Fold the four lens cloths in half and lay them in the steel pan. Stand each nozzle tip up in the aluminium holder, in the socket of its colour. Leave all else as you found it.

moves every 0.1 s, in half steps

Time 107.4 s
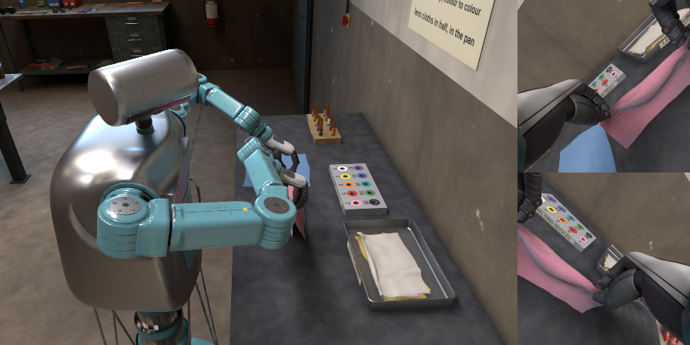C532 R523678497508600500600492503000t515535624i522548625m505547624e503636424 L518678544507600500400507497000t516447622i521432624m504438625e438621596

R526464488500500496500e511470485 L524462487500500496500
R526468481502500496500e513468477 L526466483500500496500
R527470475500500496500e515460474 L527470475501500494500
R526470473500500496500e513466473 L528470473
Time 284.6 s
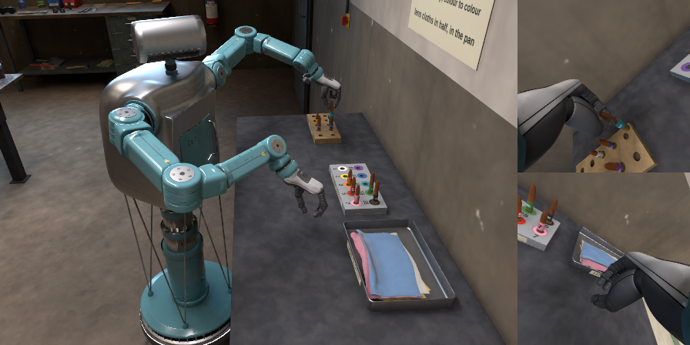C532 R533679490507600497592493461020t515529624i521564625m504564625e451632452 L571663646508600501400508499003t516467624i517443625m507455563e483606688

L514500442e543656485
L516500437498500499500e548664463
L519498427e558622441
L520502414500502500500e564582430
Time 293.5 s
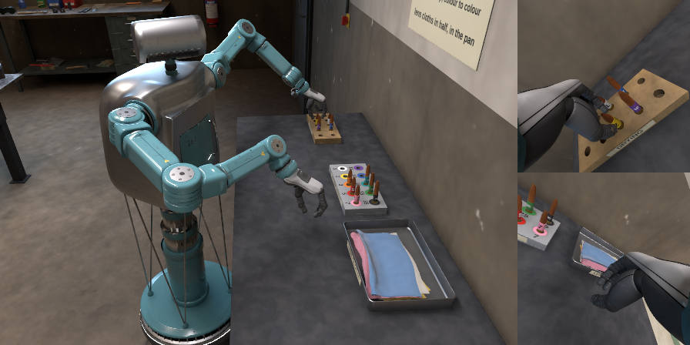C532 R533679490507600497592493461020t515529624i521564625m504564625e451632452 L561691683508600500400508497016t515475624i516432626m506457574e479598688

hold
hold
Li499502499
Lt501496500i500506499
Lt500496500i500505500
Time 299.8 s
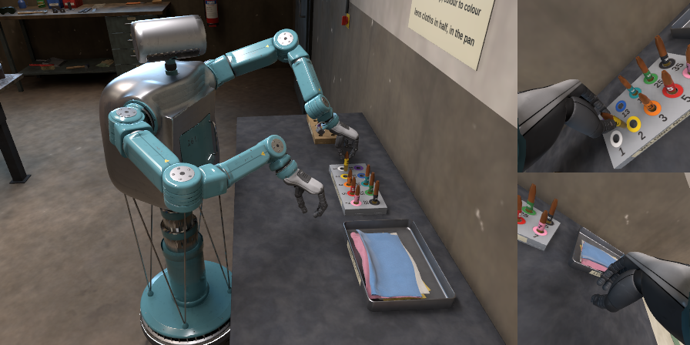C532 R533679490507600497592493461020t515529624i521564625m504564625e451632452 L575684575506600501400506501003t517467624i517443625m507455563e523598632

L502516477e510526489
hold
hold
hold
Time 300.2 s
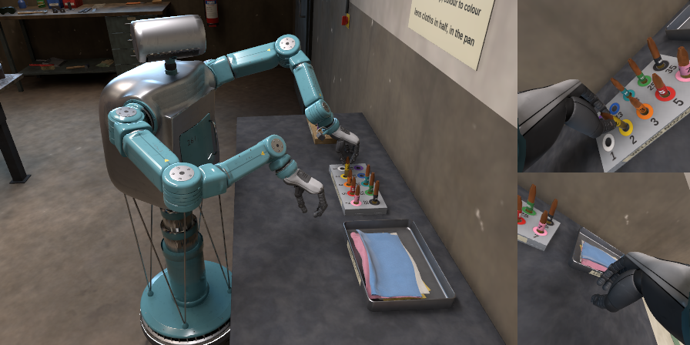C532 R533679490507600497592493461020t515529624i521564625m504564625e451632452 L575686572506600501400506501003t517467624i517443625m507455563e524601630

L497504501
L496510500
L496512500
L498512499
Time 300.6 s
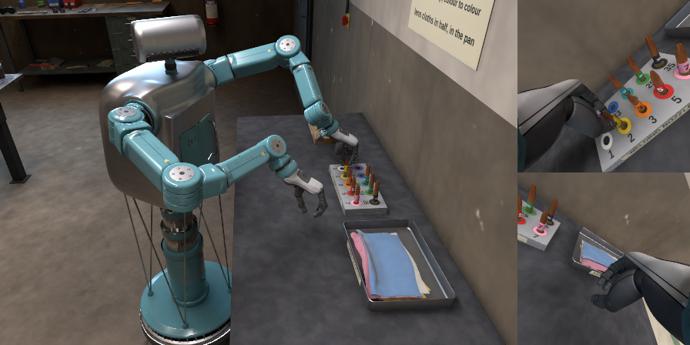C532 R533679490507600497592493461020t515529624i521564625m504564625e451632452 L575687572507600501400507501003t517467624i517443625m507455563e524602630

L500514500
L500514500
L499514502
L499512502
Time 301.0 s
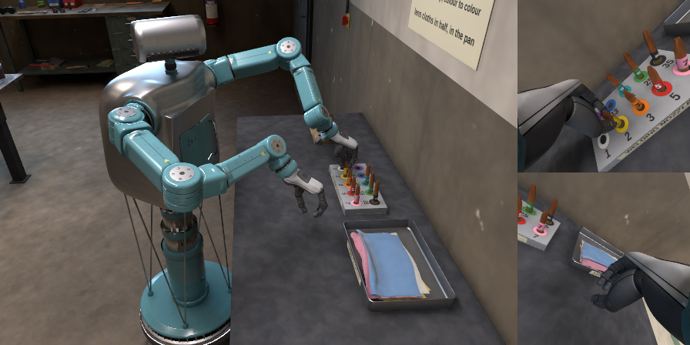C532 R533679490507600497592493461020t515529624i521564625m504564625e451632452 L575690572506600501400506501003t517467624i517443625m507455563e524604629

L499508502t501485495i501513495
hold
hold
hold
Lt501489497i502510497
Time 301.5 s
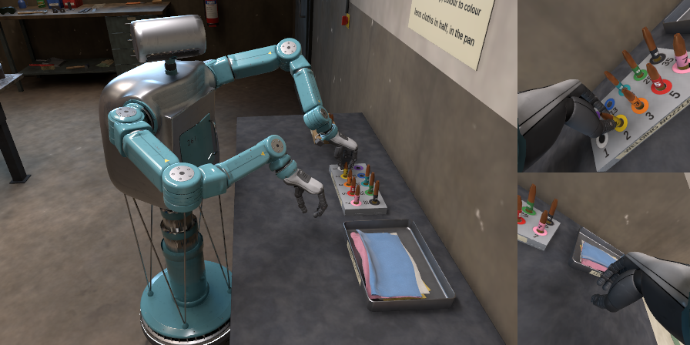C532 R533679490507600497592493461020t515529624i521564625m504564625e451632452 L575691572507600501400507501003t517467624i516443625m507455563e525604629

Lt500496499i500503499
Lt500501500i500499500
Lt500501500
Lt500502500i500499500
Lt500502500i500498500
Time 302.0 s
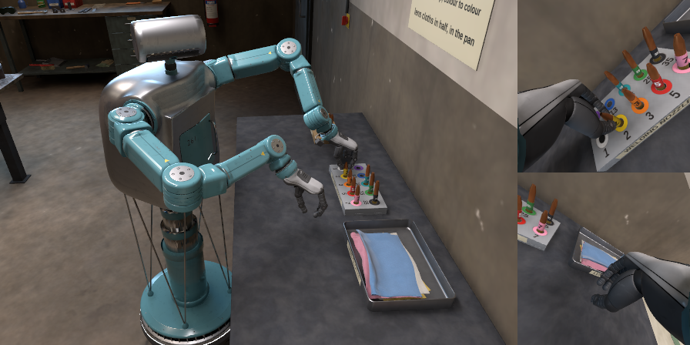C532 R533679490507600497592493461020t515529624i521564625m504564625e451632452 L575691573507600501400507501006t516469624i516441625m507455563e525604629

Lt500506500i499493500m500500502
Lt499506500i499491500m500501505
Lt499504500m500501504
Li500497500m500501507
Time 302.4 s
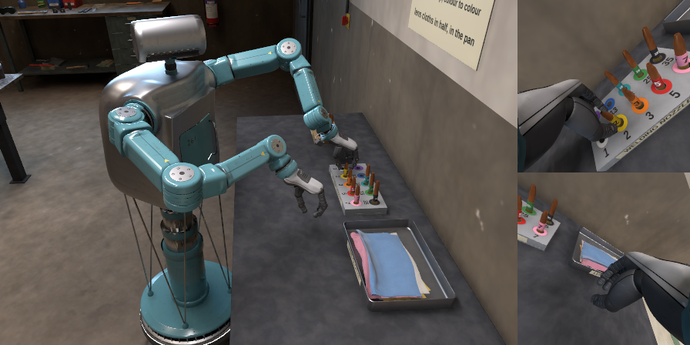C532 R533679490507600497592493461020t515529624i521564625m504564625e451632452 L575692573506600501400506501016t516475624i515432625m507456567e525604629

hold
Lm500500505
hold
Lm499500502
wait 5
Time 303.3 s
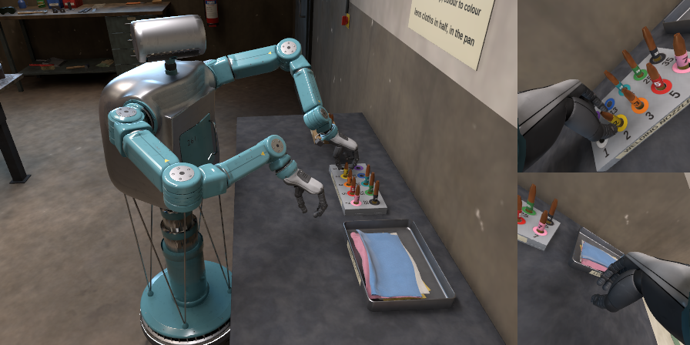C532 R533679490507600497592493461020t515529624i521564625m504564625e451632452 L575691573507600501400507501016t515475624i515432625m506457574e525604629

L501486498
L501468498
L501460498
L499460502
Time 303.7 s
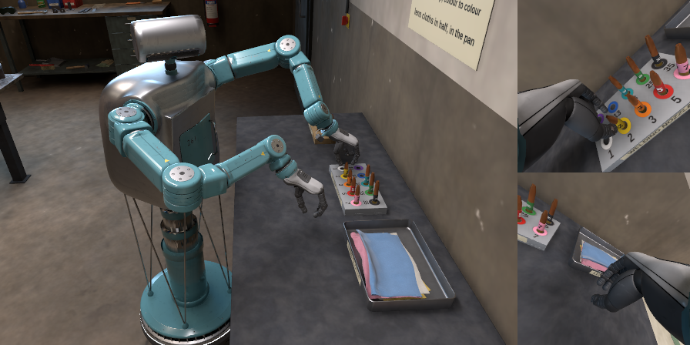C532 R533679490507600497592493461020t515529624i521564625m504564625e451632452 L575686572507600501400507501016t515475624i515432625m506457574e524601630

L498464519e490482531
L495468539e486484549
L496476565e482488562
L498484581e477494573
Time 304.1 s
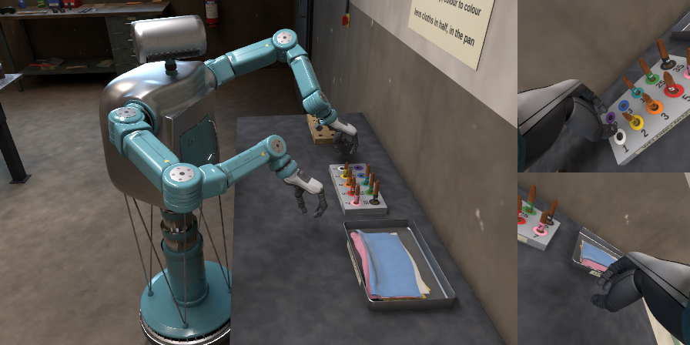C532 R533679490507600497592493461020t515529624i521564625m504564625e451632452 L574679580507600501400507501016t515475624i515432625m506457574e521598640

L499492592
L500500599500498500500
L500500604
L502500605
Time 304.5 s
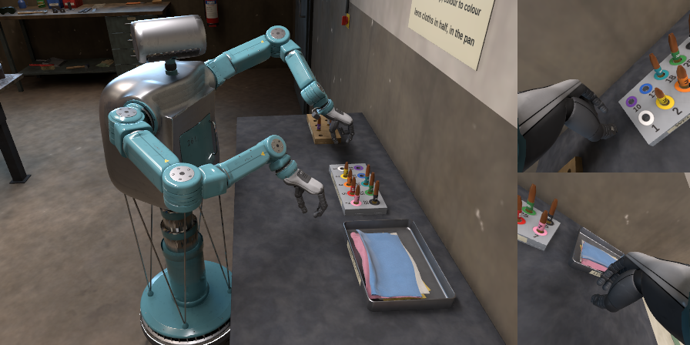C532 R533679490507600497592493461020t515529624i521564625m504564625e451632452 L574678601507600501400507500016t515475624i515432625m506457574e514599658

L502500605
L502502605500498500500
L501502602
L501500602501498498500
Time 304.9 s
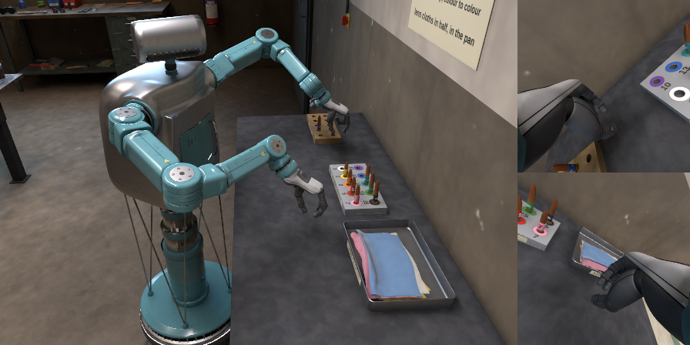C532 R533679490507600497592493461020t515529624i521564625m504564625e451632452 L575679623507600500400507499016t515475624i515432625m506457574e502605675

L502498605
L502500605
L500502604500498500500
L500502604
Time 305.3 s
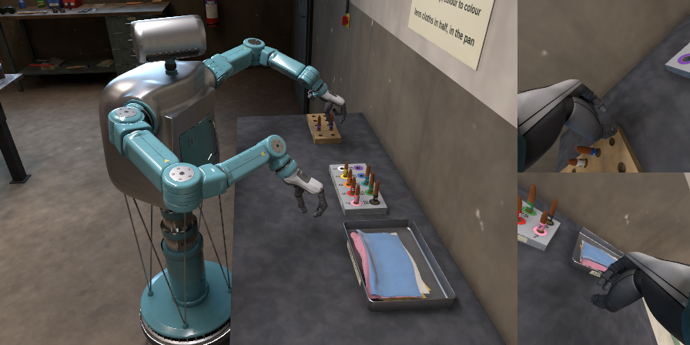C532 R533679490507600497592493461020t515529624i521564625m504564625e451632452 L575678646508600500400508498016t515475624i515432625m506457574e488618687

L503500603e450564523
L501500602e458550514
L500504599501498498500e464538510
L501506593e473532505
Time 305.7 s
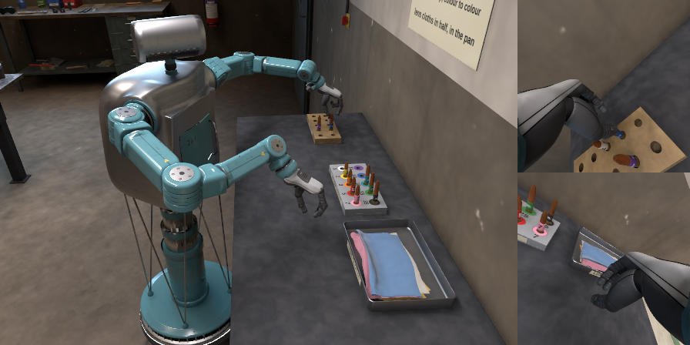C532 R533679490507600497592493461020t515529624i521564625m504564625e451632452 L576679667508600500400508497016t515475624i515432625m506457574e478630690

L498514579e483520503
L499520564
L498530547
L499534530
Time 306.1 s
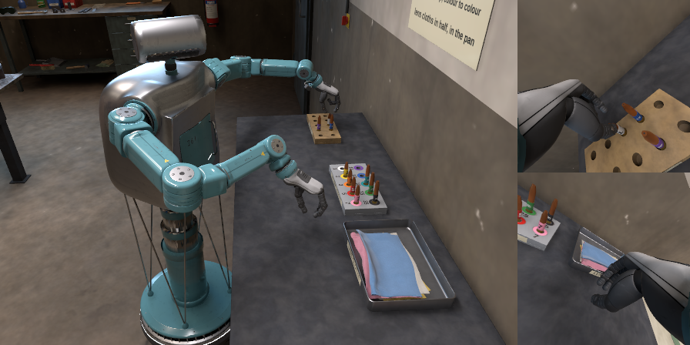C532 R533679490507600497592493461020t515529624i521564625m504564625e451632452 L575683682509600500400509497016t515475624i515432625m506457574e475634691

L499534515
L500532504
L500530500
L500528500
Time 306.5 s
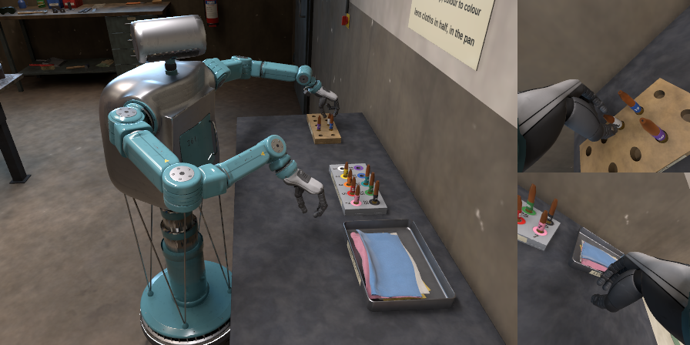C532 R533679490507600497592493461020t515529624i521564625m504564625e451632452 L575690684509600500400509497016t515475624i515432625m506457574e476634691

L500518500
hold
hold
hold
Lt500495500i500505500
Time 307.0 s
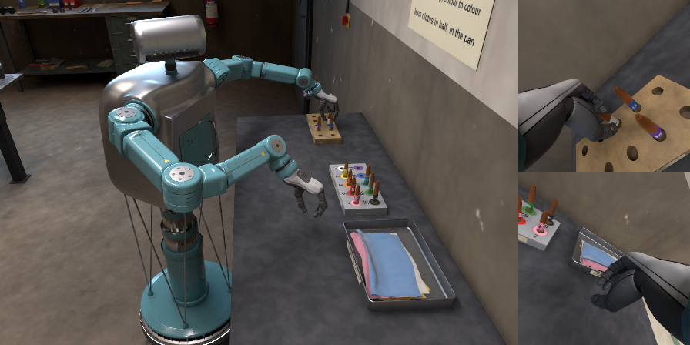C532 R533679490507600497592493461020t515529624i521564625m504564625e451632452 L575692684509600500400509497016t515475624i515432625m506457574e476634690

hold
Li500505500
Lt500496500i500505500
Li500505500
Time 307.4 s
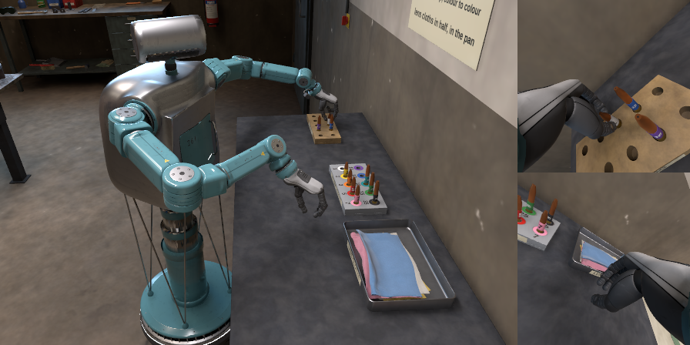C532 R533679490507600497592493461020t515529624i521564625m504564625e451632452 L575692684509600500400509497008t516470624i516437626m506457574e476634690

Lt499497500i500505500
Lt499496500i500506500
Lt500497499i501504499
Lt501491497i502509496m500500498
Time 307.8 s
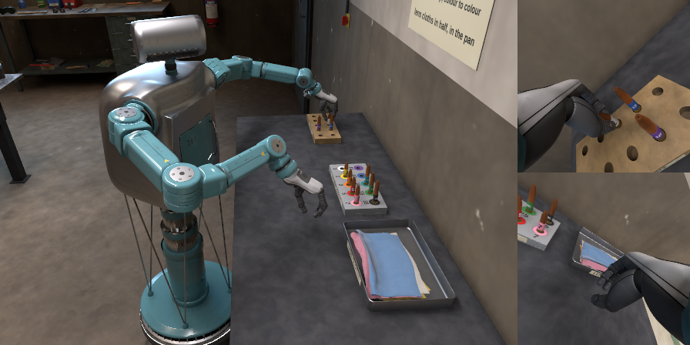C532 R533679490507600497592493461020t515529624i521564625m504564625e451632452 L575692684509600500400509497005t515468625i516441626m506457574e476634690

Lt502485495i503514494m501500497
Li502514494
Lt502485495i502514495m500500497
L501498498m500500497
